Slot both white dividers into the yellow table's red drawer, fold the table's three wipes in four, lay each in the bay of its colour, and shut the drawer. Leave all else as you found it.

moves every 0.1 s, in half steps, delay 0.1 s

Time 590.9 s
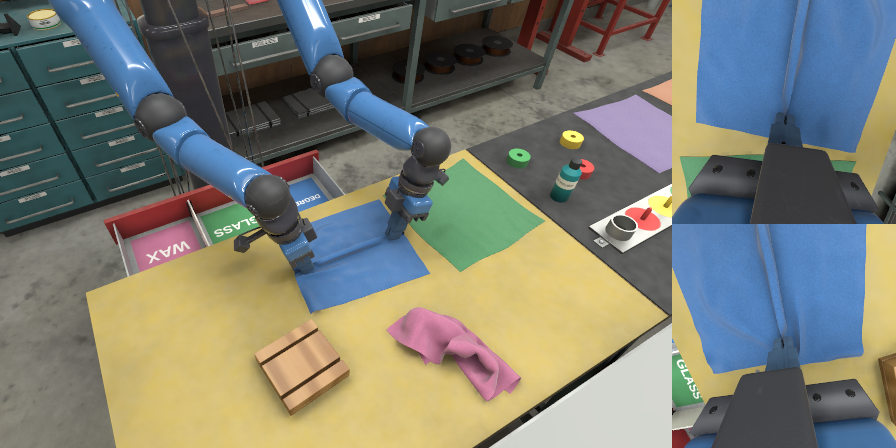C547 R486681390523597511542500409002e414622437 L533681412477597489458500591002e499624482

R498418499477498487500 L497420501477498487500
R496396500472496485500 L492398503472496485500
R492396498470496484500 L487396505469496486500
R490406498469494486500 L484404506469496486500
R488422501471494487500 L482422510473496487500
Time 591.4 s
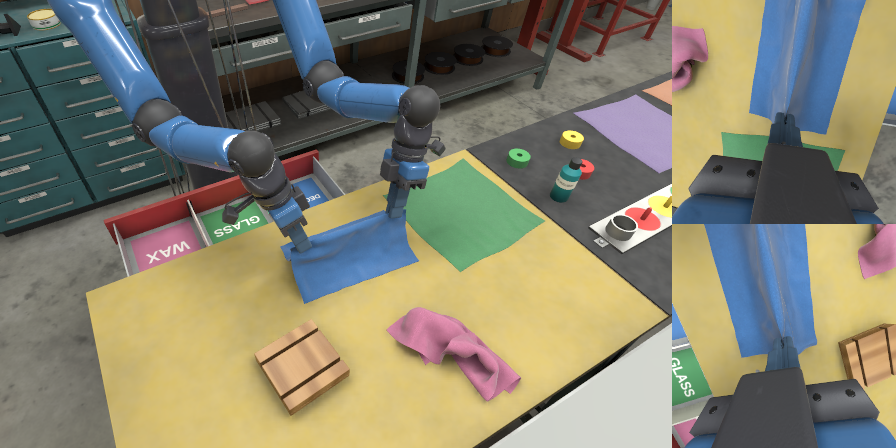C547 R485662389534594492542477412002e408630444 L531662412488594469457523587002e493632490

R480460515484496492500 L474462523484494492500
R470500532497496501500 L465500539497496501500
R464528545505496504500 L459528550505498504500
R463544551508496506500 L460544554508498506500
R464554554514498509500 L463554556514498509500
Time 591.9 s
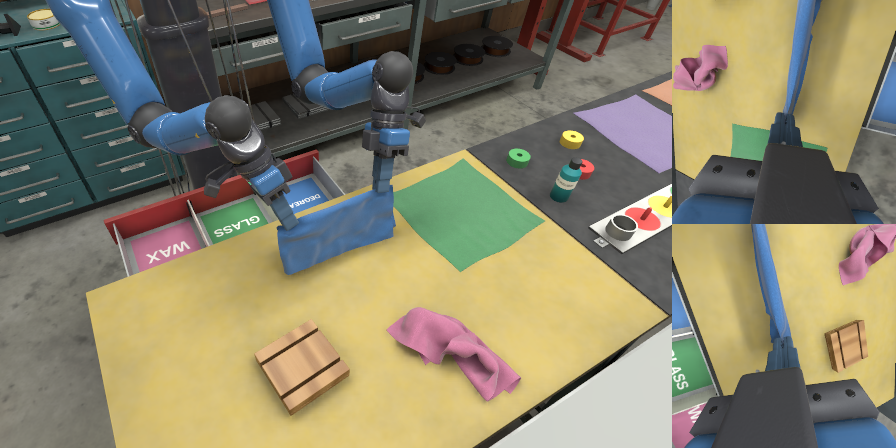C547 R479655395539591483545466418002e401636452 L523655420494591459455534582002e485639501

R469558554520500509500 L469558554519500511500
R471560553522500510500 L471560553521500512500
R472562551521500512500 L472562551521500512500
R474560547521500512500 L474562547521500512500
R476554542519500511500 L478556543519500511500
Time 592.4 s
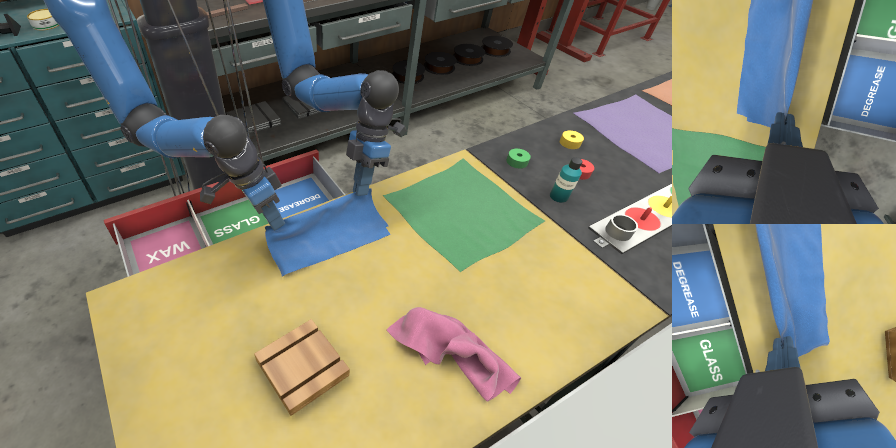C547 R470671410530595499548484414002e394640458 L514671434485595474452516586002e479643510

R485534524512500508500 L486532525513500506500
L496510509
R500500500
hold
hold
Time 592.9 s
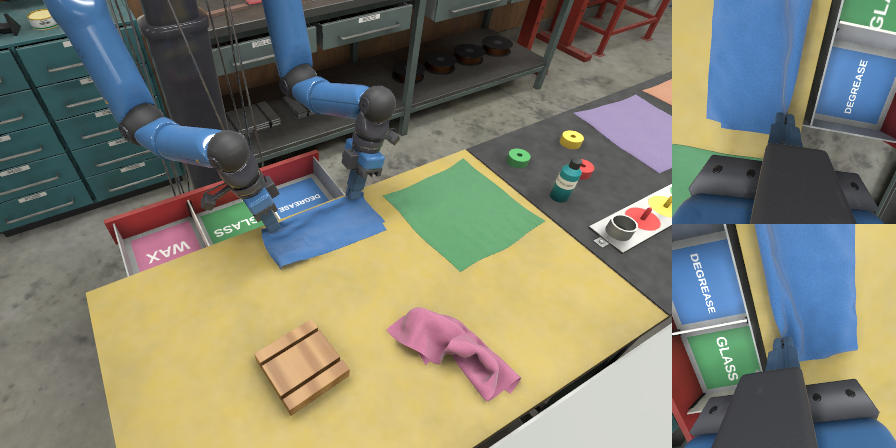C547 R467678415525597508548495413002e392641460 L511679440480597483451505587002e477643512

hold
R499498502 L497498501
R499496502
R499498502 L499498502
hold
hold
